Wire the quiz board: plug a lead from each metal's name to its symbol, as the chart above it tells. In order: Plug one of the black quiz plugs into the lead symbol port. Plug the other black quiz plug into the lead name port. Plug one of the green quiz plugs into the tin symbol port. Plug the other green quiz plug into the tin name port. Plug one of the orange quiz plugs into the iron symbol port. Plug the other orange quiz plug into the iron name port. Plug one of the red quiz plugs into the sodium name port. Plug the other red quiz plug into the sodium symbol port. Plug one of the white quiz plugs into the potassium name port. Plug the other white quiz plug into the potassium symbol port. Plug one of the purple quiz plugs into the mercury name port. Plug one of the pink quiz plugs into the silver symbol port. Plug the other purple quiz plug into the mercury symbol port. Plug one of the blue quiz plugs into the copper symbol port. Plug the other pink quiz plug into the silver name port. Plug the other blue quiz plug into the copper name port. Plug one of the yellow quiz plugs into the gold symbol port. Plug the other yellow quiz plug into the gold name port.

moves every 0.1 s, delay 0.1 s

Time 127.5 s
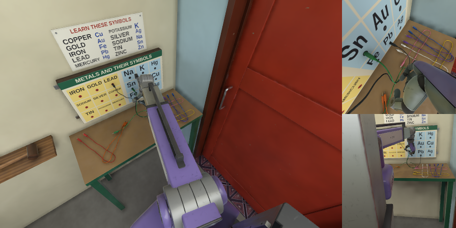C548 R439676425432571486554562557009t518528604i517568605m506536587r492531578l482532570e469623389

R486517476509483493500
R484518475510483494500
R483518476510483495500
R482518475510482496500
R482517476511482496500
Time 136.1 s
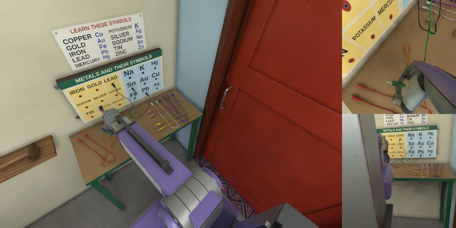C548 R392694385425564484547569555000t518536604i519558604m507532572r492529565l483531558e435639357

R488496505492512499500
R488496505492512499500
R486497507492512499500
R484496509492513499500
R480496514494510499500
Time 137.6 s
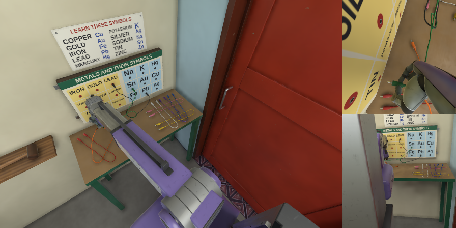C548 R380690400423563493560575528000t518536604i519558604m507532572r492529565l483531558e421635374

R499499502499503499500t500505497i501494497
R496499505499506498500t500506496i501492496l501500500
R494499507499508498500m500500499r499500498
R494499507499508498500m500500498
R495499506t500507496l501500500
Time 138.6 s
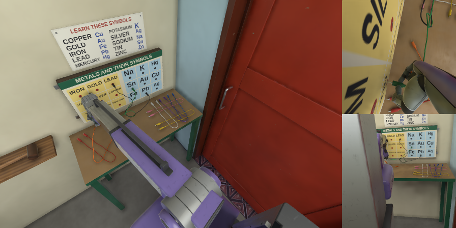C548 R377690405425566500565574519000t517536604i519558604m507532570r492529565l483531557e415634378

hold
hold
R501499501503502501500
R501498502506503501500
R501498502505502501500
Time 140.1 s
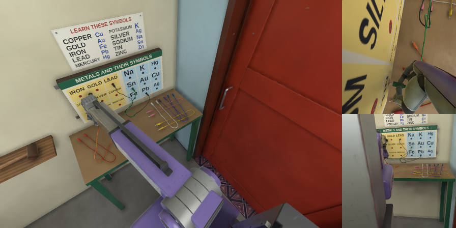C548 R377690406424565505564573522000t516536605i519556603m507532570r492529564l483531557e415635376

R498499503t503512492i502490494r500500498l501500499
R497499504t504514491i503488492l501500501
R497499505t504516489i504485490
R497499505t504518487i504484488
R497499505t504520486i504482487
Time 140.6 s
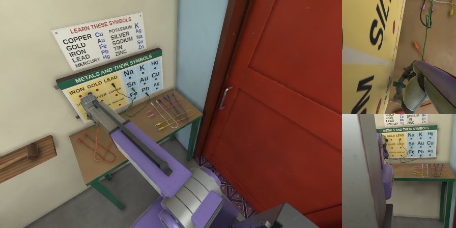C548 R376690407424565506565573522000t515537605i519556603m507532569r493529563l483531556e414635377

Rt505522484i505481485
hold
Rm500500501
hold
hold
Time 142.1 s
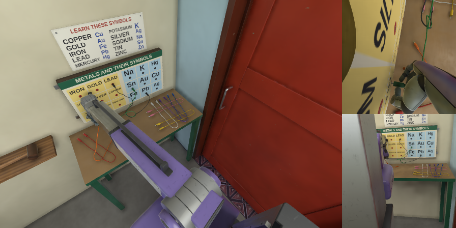C548 R376690407424565505564573522004t518532604i518565605m506536586r492531576l482531568e414635377

R504500496t500501500
R506500493501499501500l500501502
R507501490507493507500
R507501490512488512500t500501500i500498500r500500499
R506501493510490510500t500504500i501495499r500499498
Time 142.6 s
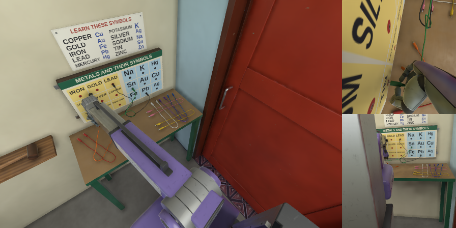C548 R377690404421561504559575529002t518533604i518564605m506536587r491532581l482532571e421637372

R504500497505495505500
Rt500504500i501495499
Ri501495499
Rt500502500i501495499r500500499
Rt500502500i499500500
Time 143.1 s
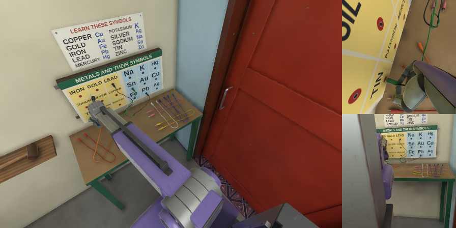C548 R378690403417555503552577538000t518537604i520557604m506536587r491531579l482532571e424639370

Rt500502498i500496498r500500498
Rt501510493i502489492m501499497r501499496l501500497
Rt502517487i504482486m501498496l502499496
Rt503520485i505481484m501498496r501499496
R500498501t503519487i504484487m500498496r500499496l502499496
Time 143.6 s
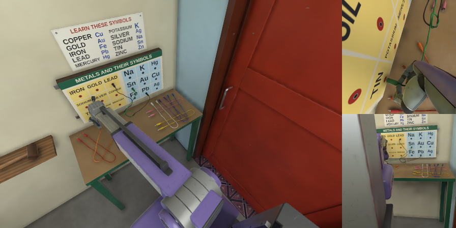C548 R378690403417555503552577538000t517539603i520553602m507535584r492531576l483532567e424639370

R499498503t502514492i503488492m500498496r500499496l501499496
R498498504t502509495i502492495m500499496r500499496
R497498504t502511493i502490494m500499496r500499496l501499496
R496498505t503514492i503488492m500499496r500499496l501500496
R496499505t503516490i503486490m500499496r500499496
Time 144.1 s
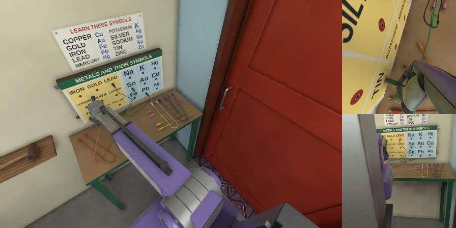C548 R373693408417555504553577537000t516539603i520554602m507533578r492529571l484530562e418642375

R495499506t504518488i504485488m500499496r500499496l500500498
R494499507t504519487i504483487m500499496r500499496l500500498
R494499507t505520486i504483486r500500496
R494499507m500500497l500501499
Rr500500497l500501499
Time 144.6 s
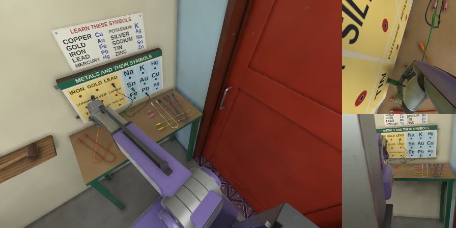C548 R372694409417555504553577536000t515539603i520553601m507531573r492528566l484530557e417642376

hold
Rm500501498r500500497
hold
hold
hold
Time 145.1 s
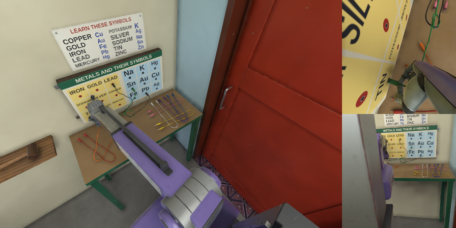C548 R372694409417555505553577536000t515539603i520553601m507532570r492528564l483531556e417642376

R499499502
R502499499i504483487
R502499498t504514491i502489492m500500503r499501502l500500502
Rt502502498i500501499m499502511r499501506l500500508
Rt501494501i498510503m499503511r499503512l499501510
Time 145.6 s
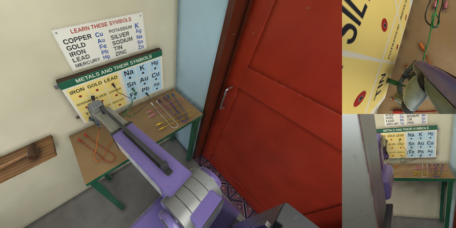C548 R377690405417555503552577537000t516539603i520554602m507532571r492529565l483531557e423639372

Rt501491500i498512503m499503512r500502511l499501512
Ri497511503m500502507r500502508
Rt501495500i499505501m500501506
Ri500501500m500501503
R502498500t500498500i500501500l500500501
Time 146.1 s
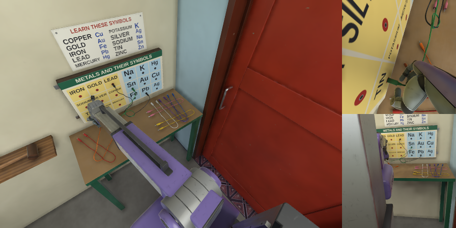C548 R377690404417555503552577538006t518530604i518566605m506536585r492531578l482532570e423639372

R507494501r500500499
R513491501
R517492494
R519496484
R524499471501499498500
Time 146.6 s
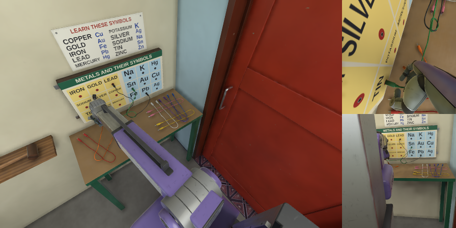C548 R382688403417555503552577538008t517528603i518567605m506536586r492531578l482532570e428636369

R531500463502499494500
R537500462504499489500
R538501466506500485500
R535502473508500483500
R532504480509501481500
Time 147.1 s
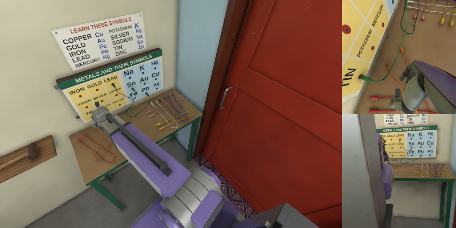C548 R397689388426567506562566543008t517528604i518567605m506536586r492531578l482532570e437635351

R527505488510501481500
R525506494511502481500
R521506498511502482500
R519506500512502483500
R516507502512502483500
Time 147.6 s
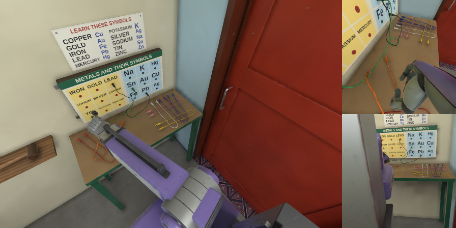C548 R410692384449583520579536550008t517528604i518567605m506536586r492531578l482532570e435638340

R514508503512502483500
R511509504511502485500
R508509503510501487500
R506510502507501490500
R505511502504501493500
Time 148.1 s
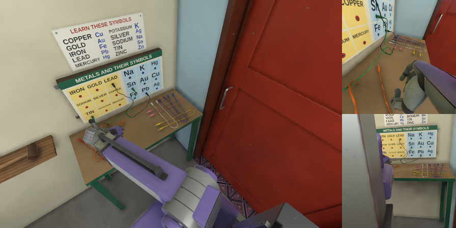C548 R417696385470588537585507552008t517528604i518567605m506536586r492531578l482532570e430647336

R503509501
hold
hold
hold
R500493501500502500500
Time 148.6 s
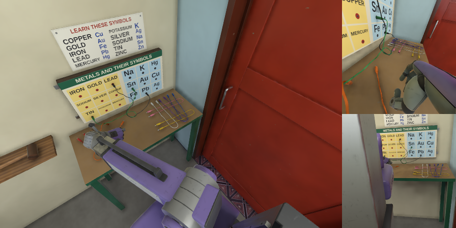C548 R418699386475588539586502552008t517528604i518567605m506536586r492531578l482532570e429649336

R499486501500505500500
R495479501499508500500
R489476501498511500500
R479476502498514499500
R471479504498516499500
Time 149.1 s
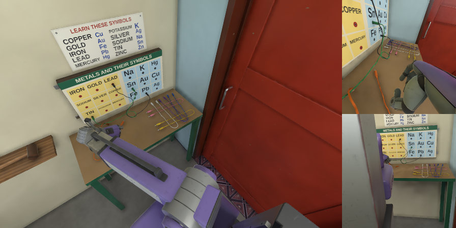C548 R414690386481589541592502539008t517528604i518567605m506536586r492531578l482532570e420642339

R464487505498516499500
R461493506498516499500
R464500506498515499500
R470504506498513500500
R479506505498510500500
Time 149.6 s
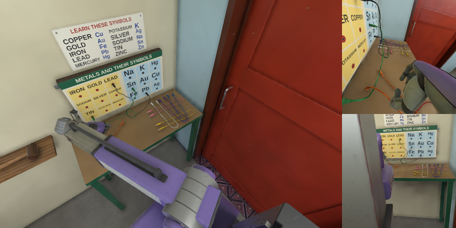C548 R397688389493591541599501514008t517528604i518567605m506536586r492531578l482532570e395640348

R487505503499507500500
R494502502499504500500
hold
R501499500
hold
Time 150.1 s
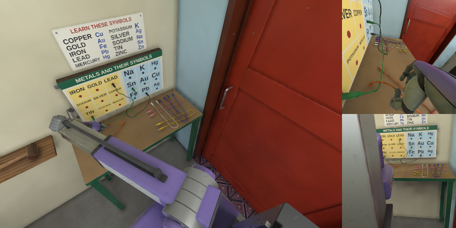C548 R393689389496591540600501507008t517528604i518567605m506536586r492531578l482532570e390641352

hold
R501505504
R501511508
R501515509
R501514506
R501511503
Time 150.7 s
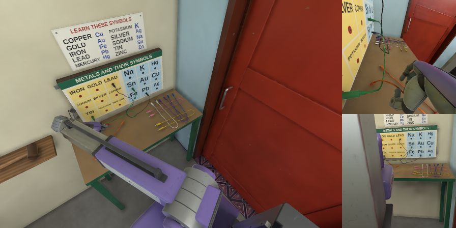C548 R393694392496591540600501507008t517528604i518567605m506536586r492531578l482532570e389645354

R501508501
R501504500
hold
hold
Rt500503501i500497500
Rt500505501i500495500
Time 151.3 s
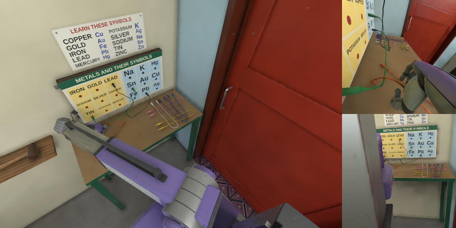C548 R393697392496591540600501507008t517529604i518567605m506536586r492531578l482532570e389647354

Rt500504500
Rt500503500i501495499
Ri501495499
Rt500502500i501495499
Rt500502500i501495499
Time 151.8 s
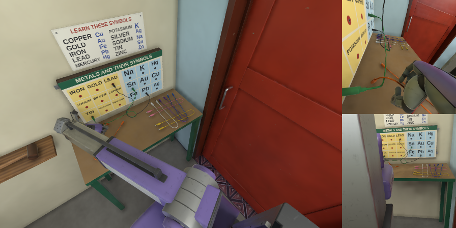C548 R393697392496591540600501507000t517534604i519559604m506536586r492531578l482532570e389647354

Rt500503500i500495499
Rt500503500i500495499
Rt500504500i500495499
Ri501495498
Rt500504500i501495498
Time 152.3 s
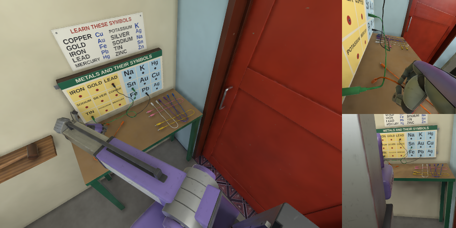C548 R393697392496591540600501507000t517538604i519553604m506536586r492531578l482532570e389647354

hold
Rt501501499i501497498
Rt501506496i501493495m500499498r500499497l501500498
Rt501510493i502489491m500498496r500499496l502499496
Rt502512493i503488491r500499496
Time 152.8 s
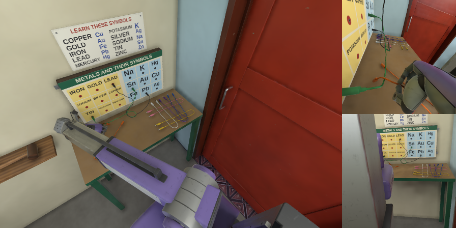C548 R393697392496591540600501507000t518539604i520553603m506535585r492531576l482532568e389647354

Rm500498496r500499496l502499496
Rm500498496r500499496l501499496
Rm500499496r500499496
Rm500499496r500499496l501500496
R501498500m500499496r500499496l501500497
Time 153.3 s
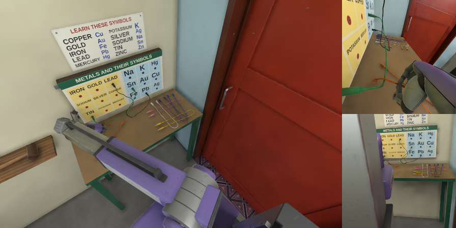C548 R393697392496591540600501507000t518539604i520553603m506533579r492529571l483530562e389647354

R502492500m500499496r500499496l501500497
R502485500m500499496r500499496l500500498
R503478500m500499496r500499496l500500498
R504473500501499501500m500499496r500500496
R506468500m500500497l500501499
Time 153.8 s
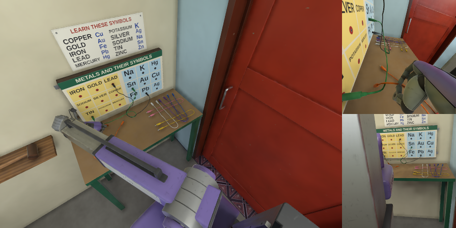C548 R394690392495591540600502508000t518539604i520553603m507532573r492528566l483530558e390641354

R507465499500499500500m500500497l500501499
R510465499500498500500m500501498r500501497
R514467498500498500500
R522473499500497500500
R528480500500497500500
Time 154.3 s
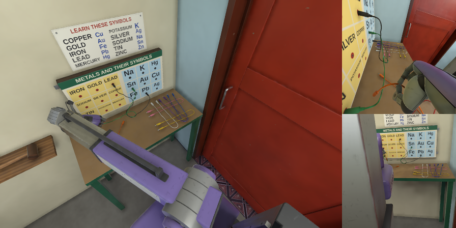C548 R399674392494591540599502511000t518539604i520553603m507533570r492529564l483531556e396628352

R533492502500497500500
R535501503500497500500
R534511504
R531517503500497500500
R528523503500497500500
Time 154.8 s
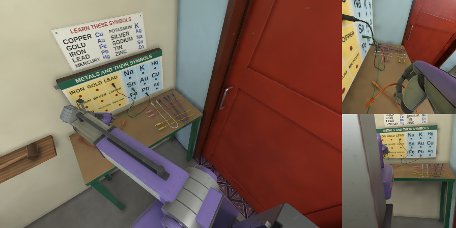C548 R414676393491591540599503516000t518539604i520553603m507533570r492529564l483531556e412629351

R525526502500497500500
R520529500500497501500i503489491
R518530498500497501500
R518530495500497500500
R518529493500497500500
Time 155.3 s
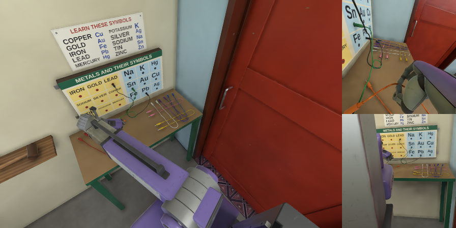C548 R424690393489591539598503521000t518539604i520553603m507533570r492529564l483531556e423640349

R518529490500497500500
R519528488500497501500
R520526486500497500500
R521524484500497500500
R521523482
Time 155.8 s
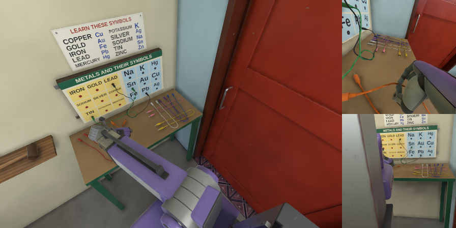C548 R432704387487591539596503526000t518539604i520553603m507533570r492529564l483531556e433651342

R521521482
R521519482499499500500
R519516484
R516514486
R513511489
